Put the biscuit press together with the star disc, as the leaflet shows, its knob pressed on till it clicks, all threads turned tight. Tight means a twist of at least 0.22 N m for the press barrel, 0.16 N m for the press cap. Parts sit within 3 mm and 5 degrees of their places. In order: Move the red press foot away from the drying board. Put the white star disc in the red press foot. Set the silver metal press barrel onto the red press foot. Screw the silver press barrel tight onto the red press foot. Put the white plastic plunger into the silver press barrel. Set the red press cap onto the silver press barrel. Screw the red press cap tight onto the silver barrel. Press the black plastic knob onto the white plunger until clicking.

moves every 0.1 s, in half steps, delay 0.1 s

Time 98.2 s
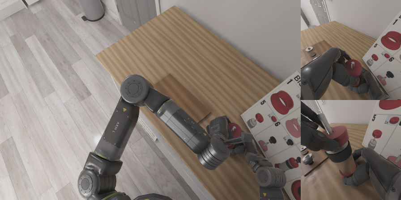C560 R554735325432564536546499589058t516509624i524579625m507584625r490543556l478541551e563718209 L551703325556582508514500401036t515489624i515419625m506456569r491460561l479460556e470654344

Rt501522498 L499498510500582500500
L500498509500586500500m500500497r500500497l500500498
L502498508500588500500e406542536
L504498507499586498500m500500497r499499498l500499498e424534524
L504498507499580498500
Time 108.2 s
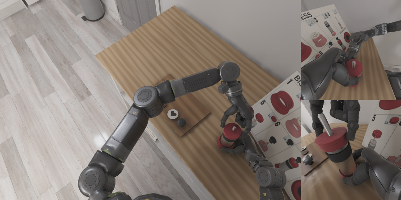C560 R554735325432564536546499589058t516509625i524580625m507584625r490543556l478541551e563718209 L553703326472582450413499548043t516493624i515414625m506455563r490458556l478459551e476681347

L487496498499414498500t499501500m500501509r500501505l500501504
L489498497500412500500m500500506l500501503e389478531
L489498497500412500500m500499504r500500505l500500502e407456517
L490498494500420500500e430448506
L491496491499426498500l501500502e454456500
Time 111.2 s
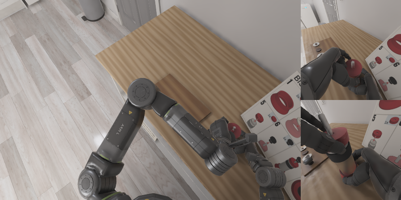C560 R554735325432564536546499589058t515509625i524580625m507584625r490543556l478541551e564718209 L552704324554582519533500406044t515494624i515413625m506456574r490459566l478461560e476655341

L499496498500504500500t500496500i500505500
Lt500496500i500501500
L498498501500504500500t500501500
L498498501502504499500t500494500i500508500m500500499r500500499l500500499
L498498501502506499500t500486499i501516499m500500497r500500497l500500497
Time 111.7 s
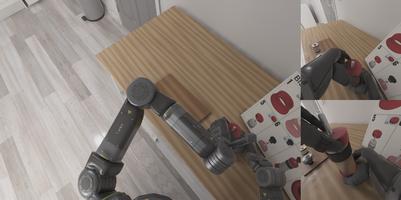C560 R554735325432564536546499589058t516509625i524580625m507584625r490543556l478541551e564718209 L552704324554582517530500405039t515490624i515416625m506456574r490459566l478461560e475655341

L497498499500516500500t501479497i502521497l501500497
L498498501500530500500t501479497i502519497m500500497r500500497
L497498504500550500500t501478497i502521497m500500497r500500497l501499498
L498498505500568500500m500500497l501500498
L498498508500580500500m500500497r500500497l500500498e394526552
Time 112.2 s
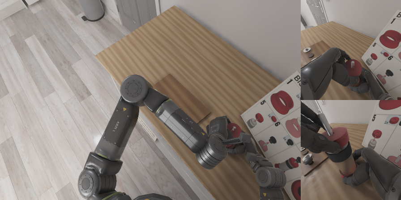C560 R554735325432564536546499589058t516509625i524580625m507584625r490543556l478541551e564718209 L552704325557582506509500400036t515489624i515419625m506456570r491460562l479460556e468657346

L499498507500586500500m500500497r499500497l500500498
L501498506500588500500
L504500507498588501500t500479497m500500497r500499497l500499498
L503500505497580499500e443522513
L503498505499572498500
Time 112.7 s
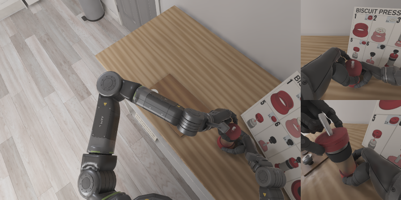C560 R554735325432564536546499589058t516509625i524580625m507584625r490543556l478541551e564718209 L552704325542583463434500425036t516489624i515418625m506456565r490459558l479459553e441666357

L504498503499566498500m500499498r499499499l500499499
L506498503500564500500
L506498503500564500500e532550505
L507498501500570500500r500498499l500500499
L508500498498578501500
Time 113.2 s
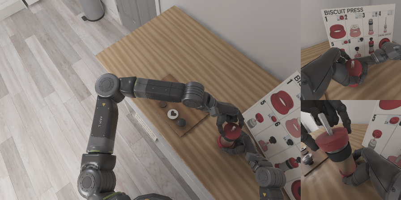C560 R553735325432564536546499589058t516509625i524580625m507584625r490543556l478541551e563718209 L552704326518583447405500468036t515488624i515418625m506455563r490458556l478458552e443672358

L508498498498582501500
L509498495498582501500
L506498494499570498500
Rt498522497 L503498494499554498500
L500498496500538500500
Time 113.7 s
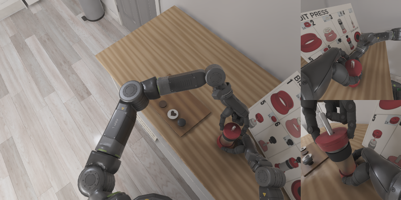C560 R553735325432564536546499589058t518509625i524580625m507584625r490543556l478541551e563718209 L553704326481582446406500533037t517489624i514418625m506455563r490456556l478458551e464680353

L500496496501530502500t497479497
L500496496501522502500
Rt497522497
hold
L498498496t495479497i504522497
